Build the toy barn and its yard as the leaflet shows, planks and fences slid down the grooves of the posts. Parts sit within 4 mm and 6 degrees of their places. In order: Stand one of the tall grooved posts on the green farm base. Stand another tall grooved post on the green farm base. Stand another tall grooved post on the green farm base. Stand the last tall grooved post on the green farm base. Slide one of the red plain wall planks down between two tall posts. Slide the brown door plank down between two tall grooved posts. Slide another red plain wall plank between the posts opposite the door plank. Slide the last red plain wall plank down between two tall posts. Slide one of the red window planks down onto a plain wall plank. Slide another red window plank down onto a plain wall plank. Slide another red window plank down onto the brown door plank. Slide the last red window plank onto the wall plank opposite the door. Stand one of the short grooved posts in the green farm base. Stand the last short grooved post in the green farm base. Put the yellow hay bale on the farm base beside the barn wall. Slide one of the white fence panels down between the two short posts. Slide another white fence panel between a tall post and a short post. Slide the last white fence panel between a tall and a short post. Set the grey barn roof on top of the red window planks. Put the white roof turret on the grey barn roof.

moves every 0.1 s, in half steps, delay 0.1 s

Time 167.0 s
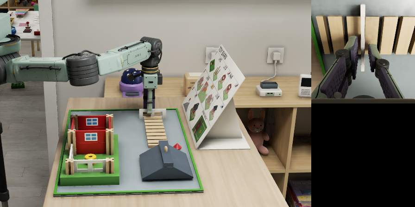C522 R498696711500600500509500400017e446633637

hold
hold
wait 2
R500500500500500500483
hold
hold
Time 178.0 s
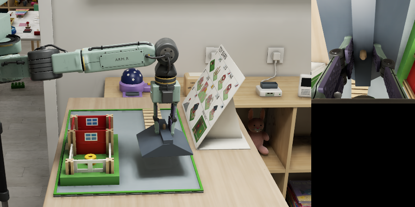C522 R510668612500600500401500483029e421622614

R451456519500464500500e457476480
R450474518501462502500e454484479
R449480520501462502500
R449482520501464502500
R449484520500464500500
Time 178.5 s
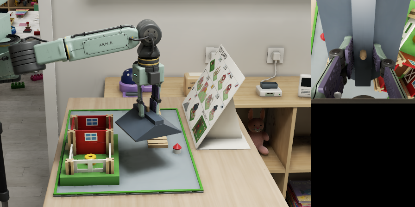C522 R496658618500600500413500451029e409615609

R449484520500462500500
R449482520501462502500e458492486
R449482520501462502500e459492488
R448482519501462502500e461496487
R448482519500464500500e461500487
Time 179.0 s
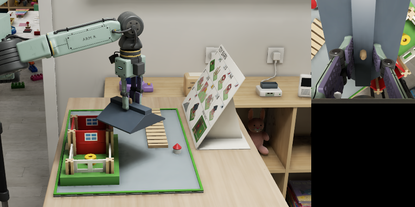C522 R483653623500600500435500424029e398614604

R449482520500464500500e462500488
R449482520501462502500e466500491
R449482520501462502500
R449484520501462502500
R449484520501464502500
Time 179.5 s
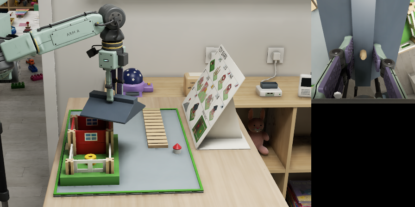C522 R469649628500600500465500406029e387614601

R449482520501464502500
R449484520500464500500e470504493
R449492520500462500500e462498496
R452508518500464500500e455490500
R465538515501474502500e464506495
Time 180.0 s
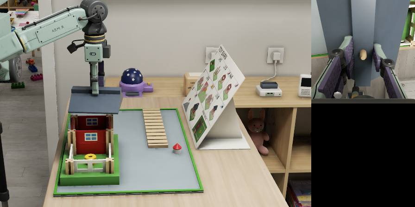C522 R455646634501600500499500400029e378616599

R481562507501486502500e479524489
R494562502
R498546501
R500522500
R500506500
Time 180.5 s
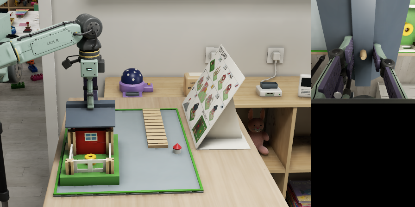C522 R451659635500600500509500400029e373620597

hold
hold
R500504500
R500512500
R499518498
R499518498
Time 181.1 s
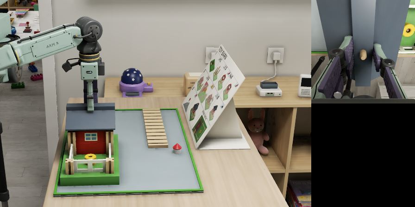C522 R451662635500600500508500400029e373622597

R500510500
hold
hold
R501504502500500500514
hold
R500502500
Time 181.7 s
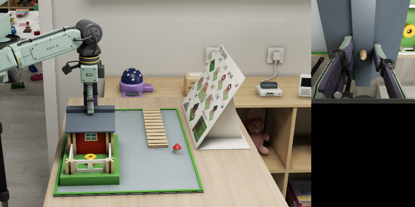C522 R451663635500600500508500400031e372623596

hold
hold
hold
R500488500
R500468500e500478507
